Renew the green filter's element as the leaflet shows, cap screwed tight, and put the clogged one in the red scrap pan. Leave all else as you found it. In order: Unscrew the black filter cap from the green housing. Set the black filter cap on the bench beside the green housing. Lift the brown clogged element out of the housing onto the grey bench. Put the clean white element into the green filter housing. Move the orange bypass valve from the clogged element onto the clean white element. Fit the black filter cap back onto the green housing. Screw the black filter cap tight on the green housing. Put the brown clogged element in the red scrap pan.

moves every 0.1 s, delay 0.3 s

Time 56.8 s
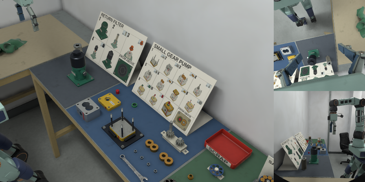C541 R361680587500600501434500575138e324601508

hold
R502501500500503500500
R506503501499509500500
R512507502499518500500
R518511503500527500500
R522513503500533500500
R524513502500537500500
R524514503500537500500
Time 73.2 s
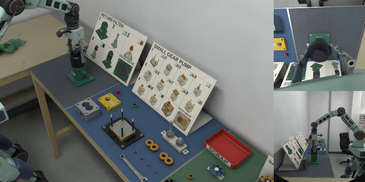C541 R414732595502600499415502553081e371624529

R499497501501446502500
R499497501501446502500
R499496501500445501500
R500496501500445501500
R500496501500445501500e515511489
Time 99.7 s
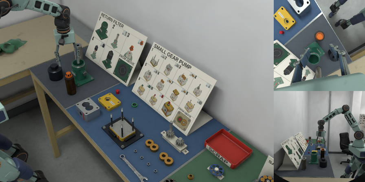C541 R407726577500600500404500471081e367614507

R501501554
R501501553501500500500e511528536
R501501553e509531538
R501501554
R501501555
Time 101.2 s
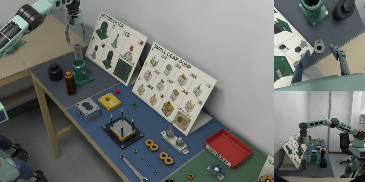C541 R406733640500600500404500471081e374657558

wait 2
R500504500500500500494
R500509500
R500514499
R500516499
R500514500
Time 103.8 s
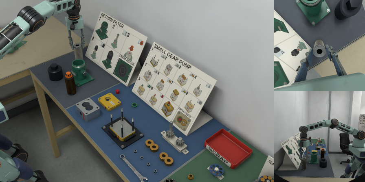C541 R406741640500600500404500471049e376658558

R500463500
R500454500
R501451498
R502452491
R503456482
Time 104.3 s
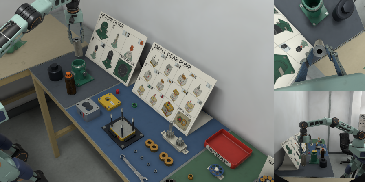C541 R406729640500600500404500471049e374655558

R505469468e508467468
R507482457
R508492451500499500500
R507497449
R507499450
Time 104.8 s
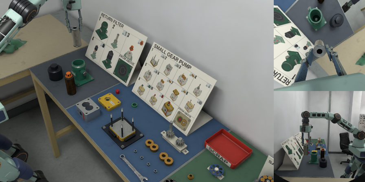C541 R408707630500600500404500471049e373644551

R508500451
R507503455
R505506462
R503509478
R502510491
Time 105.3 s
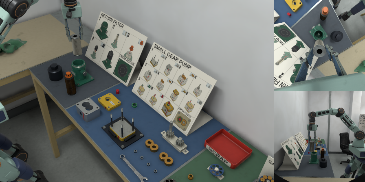C541 R413707602500600501404501471049e374625526

R501507499
R500503500
hold
hold
hold
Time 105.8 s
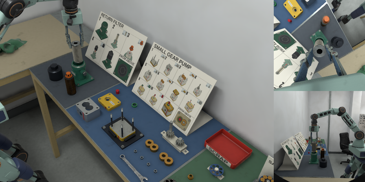C541 R415711594500600500404500471049e373622519

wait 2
R500505500
R500512500
R500523500
R500530501
R500534500
R500533500
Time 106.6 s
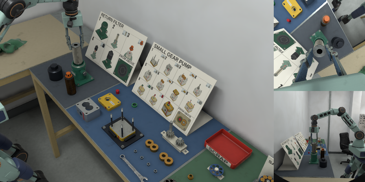C541 R415714594500600500404500471049e374622519

R499527500e509509502
R500519500
R500514499
R500512500
R500510500
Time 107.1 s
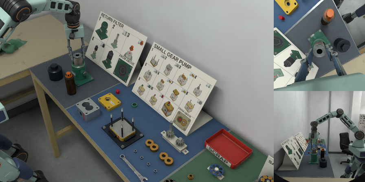C541 R415731594500600500404500471049e378627521

R500509500
hold
R500501500
hold
hold
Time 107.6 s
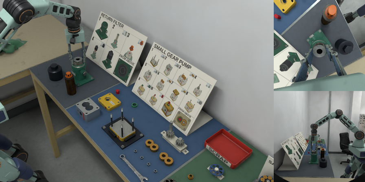C541 R415737594500600500404500471049e380629522

R501501500500500500527
hold
hold
hold
hold
hold
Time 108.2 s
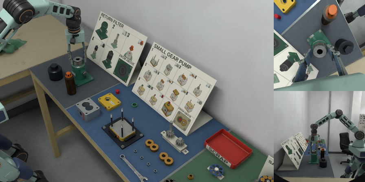C541 R415737594500600500404500471065e380629523

R499497500
R499491500
R499481498500500500482
R499471494
R496470481
R491481465
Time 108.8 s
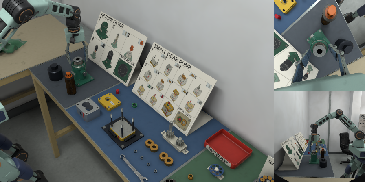C541 R415735594500600500404500471076e380629522

R488492454500500500500
R488496449
R488500452
R489506460
R492511471
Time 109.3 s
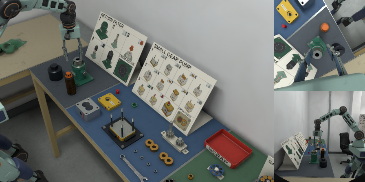C541 R411724580500600500404501471058e371618511

R496512486
R499510496
hold
R500502500
hold
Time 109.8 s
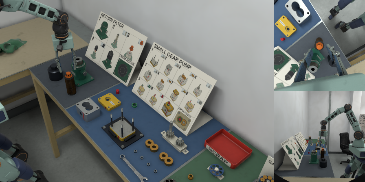C541 R407727562500600501404501471058e362611502

hold
hold
hold
hold
R500503500500500500494
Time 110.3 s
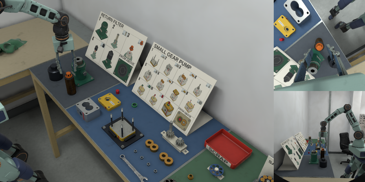C541 R407729562500600500404500471058e363612502

R500507500
R500511499
R500512499
R500511500
R500509501e507504499
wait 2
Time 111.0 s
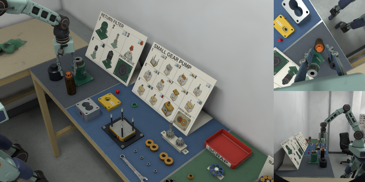C541 R407733561500600500404500471052e365613503

hold
R500500500500500500460
R500500500500500500460
R500500500500500500460
R500500500500500500460
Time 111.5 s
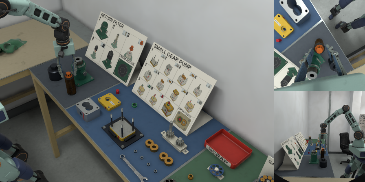C541 R407735562500600500404500471052e367614503

hold
hold
hold
hold
hold
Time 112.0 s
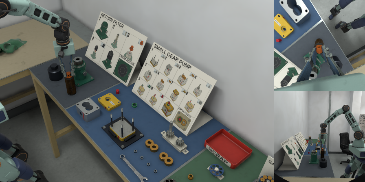C541 R407735562500600500404500471022e367614503

hold
R500494500
R500487500
R501476502
R503470508
R506474525
R510483541
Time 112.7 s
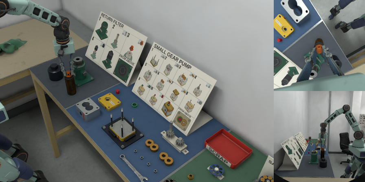C541 R407733562500600500404500471022e365613502

R512493549
R513497551
R511500547
R510503539
R506507524
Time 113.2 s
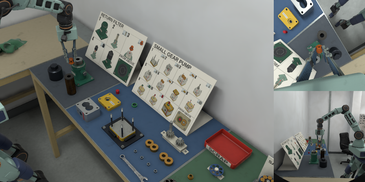C541 R411721577500600500404499471022e369616509

R503510510
R500507502
hold
hold
R500500500
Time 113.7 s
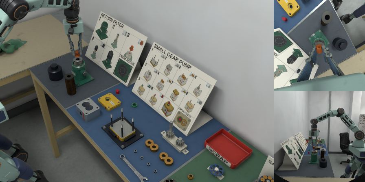C541 R415724594500600500404500471022e376625521

hold
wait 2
R500504500
R500508500
R500509500
R500509500
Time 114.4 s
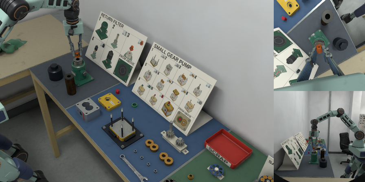C541 R414725595500600500404500471022e376625521

R500509500
R500508500
hold
hold
hold
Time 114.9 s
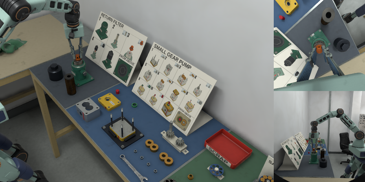C541 R415730595500600500404500471022e378626522

R500501500500501500529
hold
hold
hold
hold
hold
